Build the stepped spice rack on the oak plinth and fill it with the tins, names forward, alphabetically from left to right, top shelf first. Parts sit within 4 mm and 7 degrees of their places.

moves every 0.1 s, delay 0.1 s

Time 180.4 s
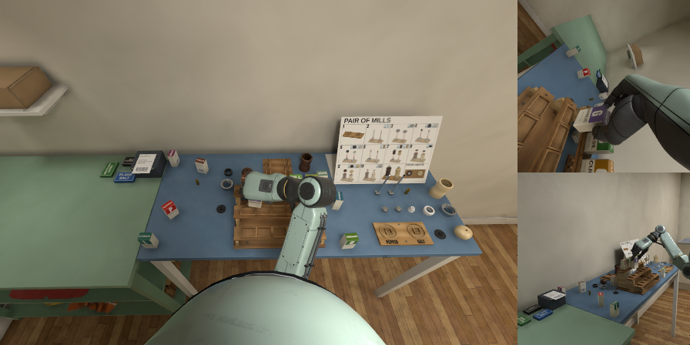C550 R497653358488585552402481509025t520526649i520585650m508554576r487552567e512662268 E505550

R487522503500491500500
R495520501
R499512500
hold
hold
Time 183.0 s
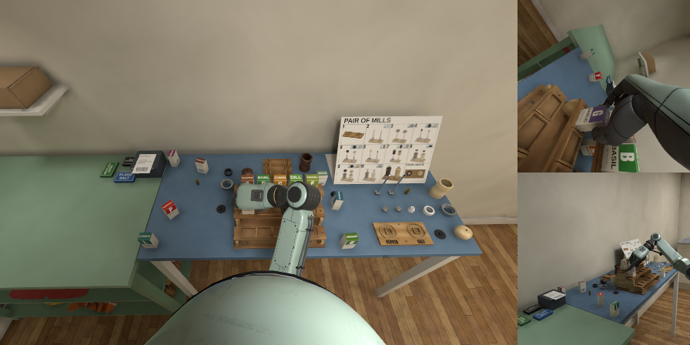C550 R491667359486585550401485500032t519521648i519589650m508554576r487552567e508664264 E505550

Rr500499506
Rm500500507r500499507
R500499500m500500507r500499506
Rt500501500m500499506r500498505
hold
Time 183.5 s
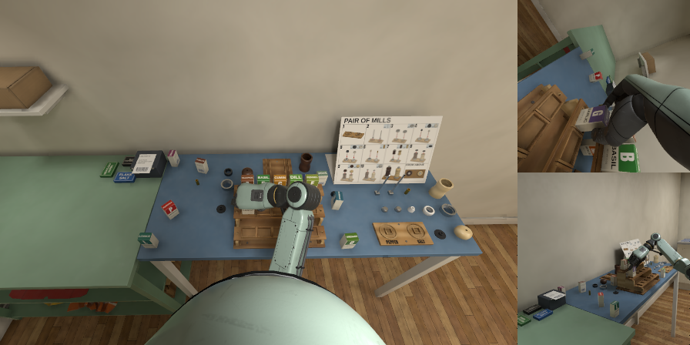C550 R491667359486585550401485500032t519521648i519590650m508553587r487549577e508664264 E505550

R500499500
R500495500r500500501
R500482499m500501501
R500469500
R504460504500500501500
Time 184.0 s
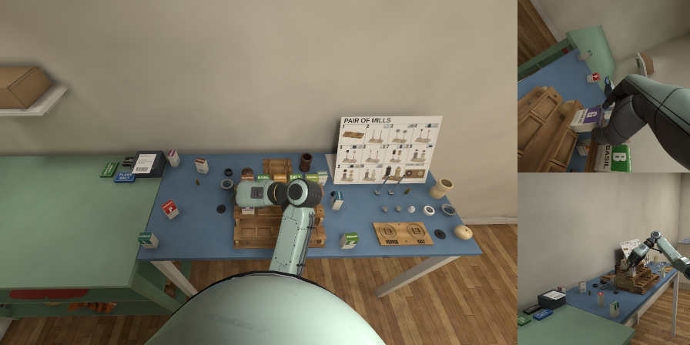C550 R491659359486585551401485500031t520522648i519590650m508553589r487548580e510663268 E505550

R510458509
R522465519500501502500
R533475528500501503500
R540485532500501503500
R542491533500501503500
